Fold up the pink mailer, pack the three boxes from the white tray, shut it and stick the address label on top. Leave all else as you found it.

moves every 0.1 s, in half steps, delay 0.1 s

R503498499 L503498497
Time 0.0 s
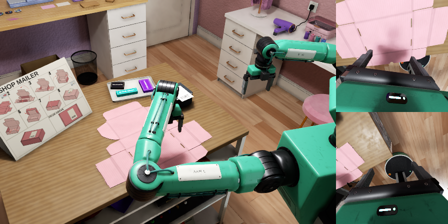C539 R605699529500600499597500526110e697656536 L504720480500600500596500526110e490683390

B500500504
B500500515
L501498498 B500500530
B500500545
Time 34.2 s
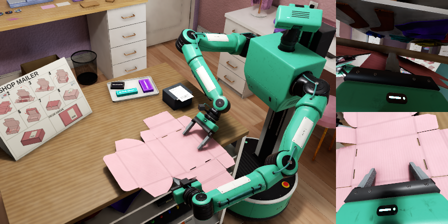C539 R534749497440568458443500582099e530673595 L514749445456538581412500452000e619726447

L536450523498512499500
L543458532496528499500
L545464539496536499500
L544470545496538499500
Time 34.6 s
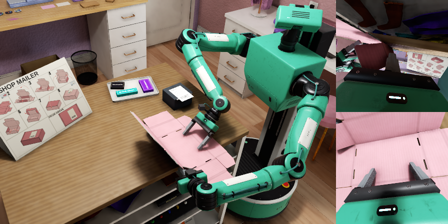C539 R534749497440568458442500582099e530673596 L521740450466540585407500462000e624724443

L537478547491538496500
L533486543484538496500
L528496539477536498500e474472507
L522504537473532498500e479472505
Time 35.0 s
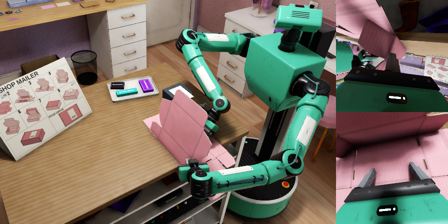C539 R534749496440568458443500582099e530673595 L528736458489548587401500488000e621721443

L515510534471528497500
L512516530468524498500
L508518529465518501500
L506522528464516503500
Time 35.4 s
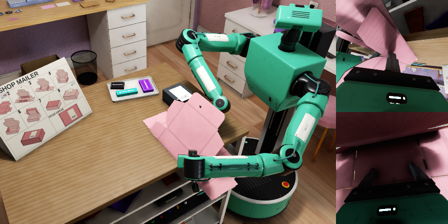C539 R535749497440568458443500582099e530673595 L531738463505566575400500506000e619715444

L504526529463514502500
L502526529463510502500
L503530525464508505500
L505532521465506506500
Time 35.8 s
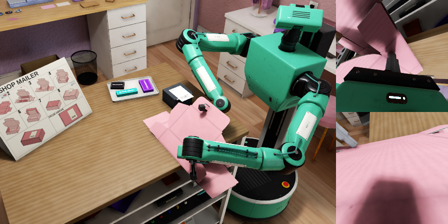C539 R535749496440568458443500582099e530673595 L533740466508585552401500515000e619711443

L504534517468504505500
L505534515471504504500
L504532512481502503500
Le508508497
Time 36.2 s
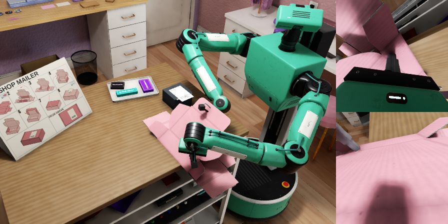C539 R535749497440568458443500582099e530673595 L534742466506595531402500519000e621709441

hold
hold
hold
hold
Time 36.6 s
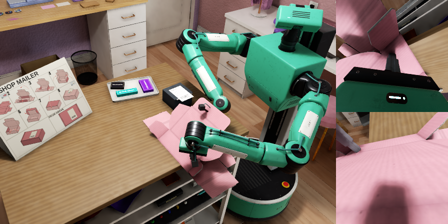C539 R535749497440568458443500582099e530673595 L534743467505595530402500519000e621708441

hold
hold
hold
hold
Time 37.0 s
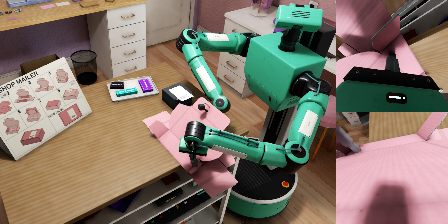C539 R535749497440568458443500582099e530673595 L534743467506595530402500519000e621708441

hold
hold
hold
hold
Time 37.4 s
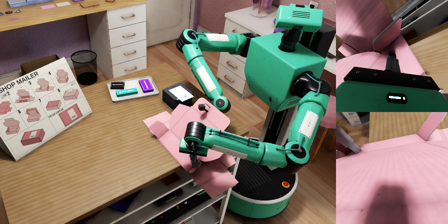C539 R535749497440568458443500582099e530673595 L534743467506595530402500519000e621708441

hold
hold
hold
hold
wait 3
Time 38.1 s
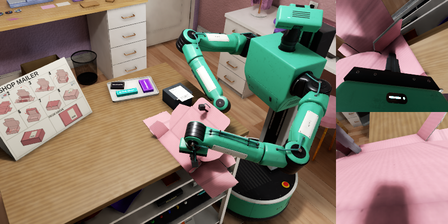C539 R535749497440568458443500582099e530673595 L534743467506595530402500519000e621708441

L493512508512488498500
L488504504520476497500
L488498497525470497500
L492494488526470499500
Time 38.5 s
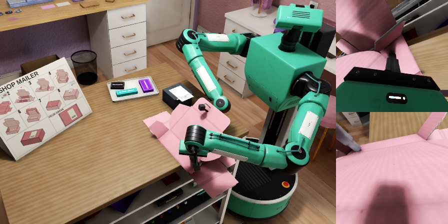C539 R535749497440568458443500582099e530673595 L533742466504592539400501509000e622709441

L495490481525470501500
L496488473525470501500
L495484468529472503500
L497484464531476504500
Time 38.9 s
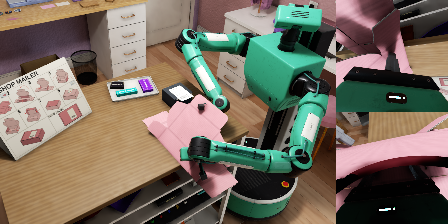C539 R534749497440568458443500582099e530673596 L532739462493583556401500488000e626712439

L500486444530476505500
L510496426527476508500e534510485
L520528426514472508500
L527558442502466505500
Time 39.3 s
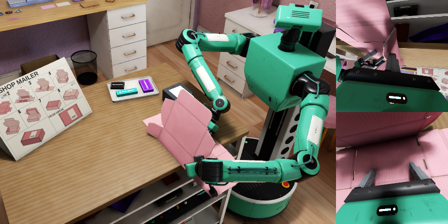C539 R534749497440569458443500582099e530673595 L533737449478569569405499470000e632716436

L529554475494464504500
L526530504489466506500
L519508527484468507500
L514498540483468504500
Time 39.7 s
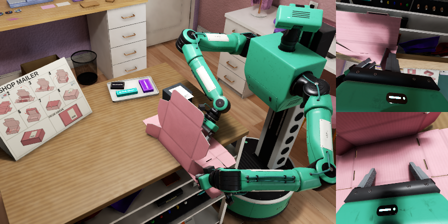C539 R535749497440569458443500582099e530673595 L539747445458571557416493447000e650721431

L505490547483472506500
R498528506 L500488549482478508500
L494488554480482507500
L488490553478484506500
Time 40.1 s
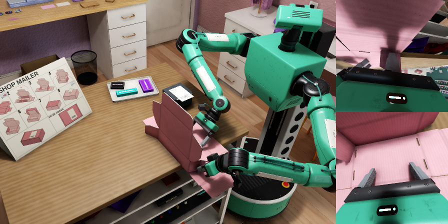C539 R535749497440569458443500582099e530673595 L540745454445575538428481433000e661719429

L480498552474486505500
L473502547471488504500e463490502
L462506530468488505500
L456508515468488505500
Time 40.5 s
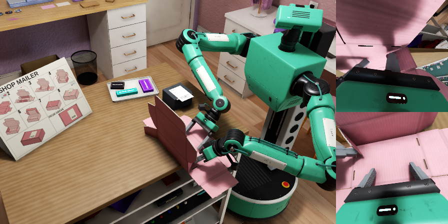C539 R535749497440569458443500582099e530673595 L535744464440578516436465431000e657717429

L458508503471490502500
L465508497475494499500
L473506498478496496500
L480502501483498495500
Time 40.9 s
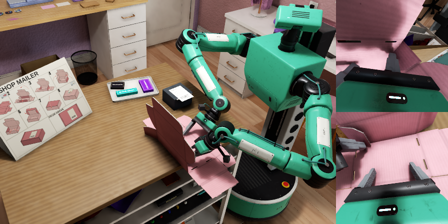C539 R535749497440569458443500582099e530673595 L527746465439579497441451436000e647716431

L488500502489498496500
hold
hold
hold
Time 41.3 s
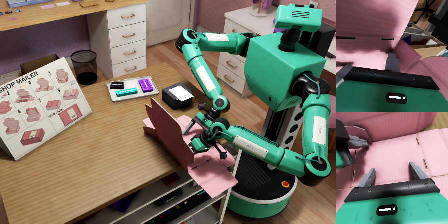C539 R535749497440569458443500582099e530673595 L525746465441580490440448439000e641716433

L512476509498506499500
L523452513493512497500
L529440514487520495500e510464491
L532444511481528493500e513460490
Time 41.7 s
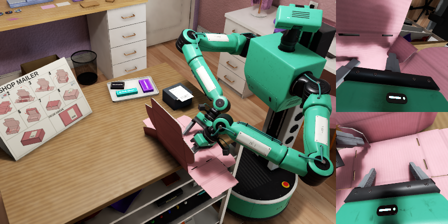C539 R535749497440569458443500582099e530673595 L528740467441580491436447444000e642714432

L537446504480532492500
R498524506 L543452500480532490500
R498500506 L552466503480530490500
R496478505505500493500 L559484513480530492500
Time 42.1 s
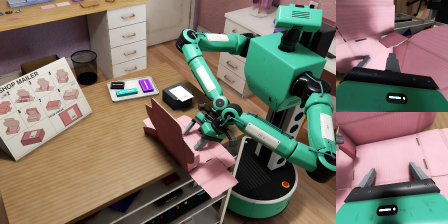C539 R535749497441569458443500582099e530673595 L537729467444583492423445469000e647706430

R481470503510500487500 L564498519480532492500
R471476504516502476500 L566502524480532492500
R464490505520502471500 L562510529480530492500e533490493
R462494504519500473497 L559518530480530490500e527490496
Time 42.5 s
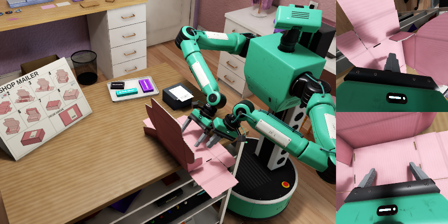C539 R530745497450579465443500582099e529670599 L550729471447584492416447496000e655703428

R463498501517500472497 L558520527480530490500
R464500499517500472500 L559522530482532491500
R467506498517500472500 L557522531481532493500
R467510496519502473500 L553524534480530492500
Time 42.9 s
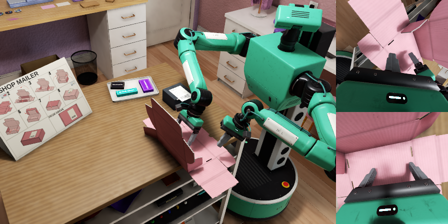C539 R522745496467592477443500582096e528673599 L563733477451587492414454523000e662702427

R468514494519502473500 L551528535480530492500
R471520493517500474500 L546532537480532490500
R484534498510500485500 L538538541480532490500
R495544502 L528544539480530492500
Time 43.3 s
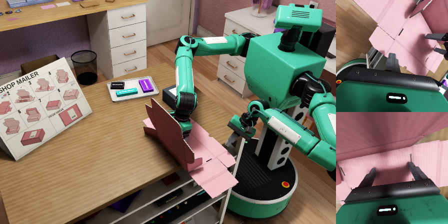C539 R515749495485598490444500583096e529680593 L573740484454588489420464549000e665703426

R501530503 L512552529480530492500e478512502
R501528503500500500500 L497560514481530493500
L480562496485524494500
L475554488491514494500
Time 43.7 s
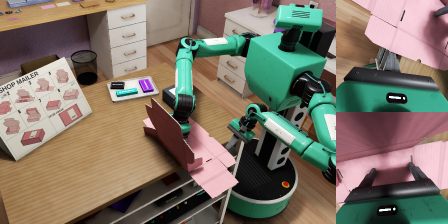C539 R515750495486598490444500583096e530683592 L575751489456589486432477570000e661706427

L475524486494506498500
L481492488498502499500
L486468492
R503530503 L488454493
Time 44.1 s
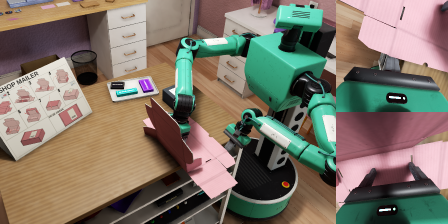C539 R515750494485598490445500583096e530683592 L572755487457589486435481574000e659708427

L481442493
L474434490e485470500
L460436486e475468503
L449446482
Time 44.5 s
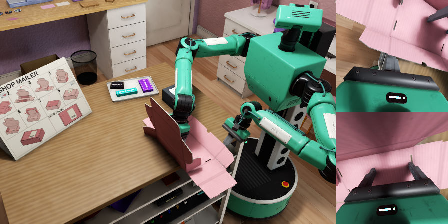C539 R515750494485598490445500583096e530683592 L568744484457589486435481573000e657704427

L440464478502500501500
L433482478503500499500
L431502479504502495500
L436518481508502490500
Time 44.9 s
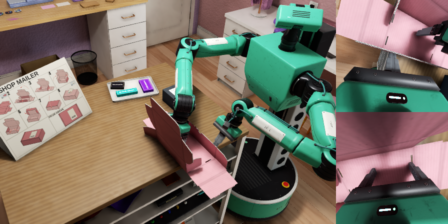C539 R515750494485598490445500583096e530682592 L556738480459590487435481573000e651701428

L453530484509502488500
L468534489510502487500
L481532495510502485500
L484532498510502487500e480506507
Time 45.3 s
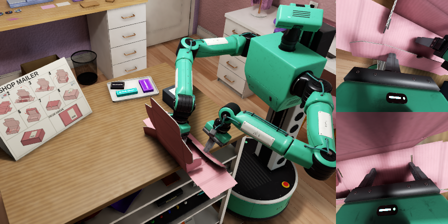C539 R515750494485598490445500583096e530683592 L548742476467594493434483573000e644703430

L486532499507502492500
hold
hold
hold
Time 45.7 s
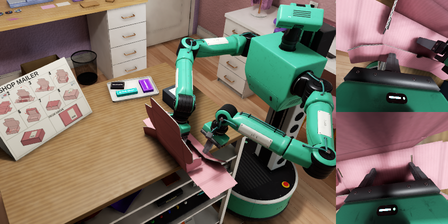C539 R515750494485598490445500583096e530683591 L548744476471596496434483573000e642702431

hold
hold
L492522503
hold
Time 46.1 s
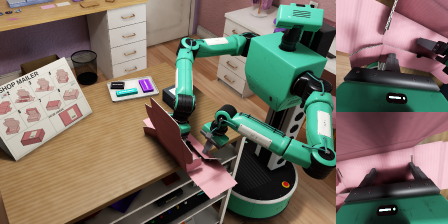C539 R515750494485598490445500583096e530683591 L547744476471596496434483573000e642703431

hold
hold
hold
hold
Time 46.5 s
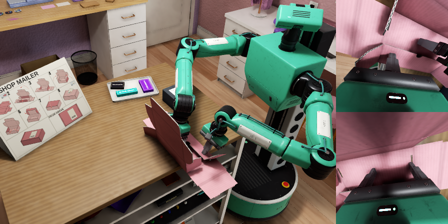C539 R515750494485598490445500583096e530683592 L547745475471596496434483573000e642703431

hold
hold
hold
hold
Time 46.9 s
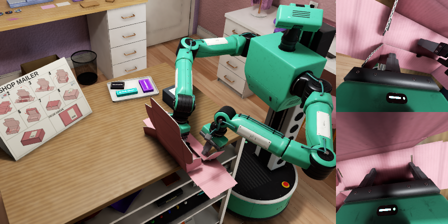C539 R515750494485598490445500583096e530683592 L547746475472596496434483573000e642703431

hold
hold
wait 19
L514466514508492490500
L535430525515484484500
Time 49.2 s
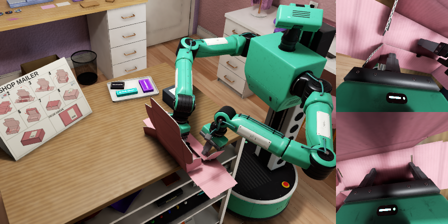C539 R515750494485598490445500583096e530682592 L547745476472596496433483573000e642703431

L560444532517480483500
L580490536515480484500e535494488
Re501512498 L583530528515480482500e544508492
L575548512515480482500
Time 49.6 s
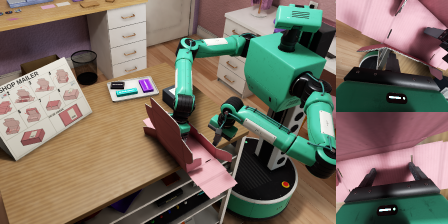C539 R515750494485598490445500583096e530683592 L561738482483599504422484561000e645700430

L556550483515480482500
L539544455515480482500
L523524432515480482500
L511508423513482484500
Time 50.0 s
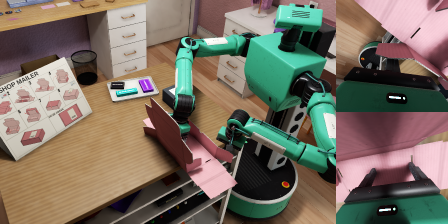C539 R515750494485598490445500583096e530682592 L572748477495599514412489547000e655704428

L485500434512486485500
L460498450509488488500
L441498470
L434498483e442496511
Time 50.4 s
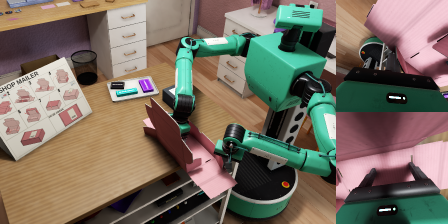C539 R515750494485598490445500583096e530682592 L567748463502597522407494537000e656704427

L433494489
L437488490
L448486507
L459488527
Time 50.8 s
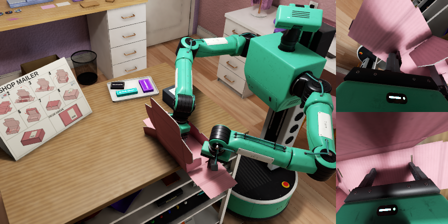C539 R515750494485598490445500583096e530682592 L554746461502598522407494537000e644704430

L472494545
L479498554
L482506562
L484510562e469504514
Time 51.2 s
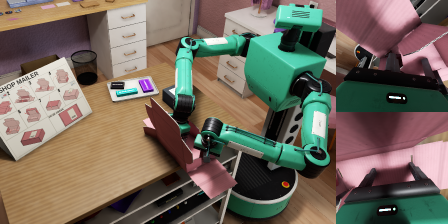C539 R515750494485598490445500583096e530682592 L548745470502598521407494537000e636704433

L491512555e477502510
L498508544
L505506530
L509494516502500501500
